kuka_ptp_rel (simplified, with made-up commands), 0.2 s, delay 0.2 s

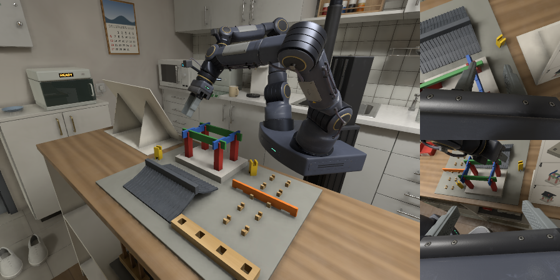R joints -33 -4 -25 105 25 59 123, 411 -109 1202, 29 70 -65, 83 -53 -19, 110. L joints 13 45 61 93 94 -80 78, 564 104 1070, 52 18 -83, 23 -97 -6, 46. Torso joints 526. Base. Camera 610 846 1269, -16 -91 -38, -99 17 1

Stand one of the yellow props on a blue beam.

R: PTP_REL {A1 -0.01, A2 -0.03, A3 0.02, A4 -0.04, A5 -0.04, A6 0.04, A7 0.06}
L: PTP_REL {A1 2.04, A2 3.27, A3 2.24, A4 -4.54, A5 1.10, A6 0.76, A7 -12.22}
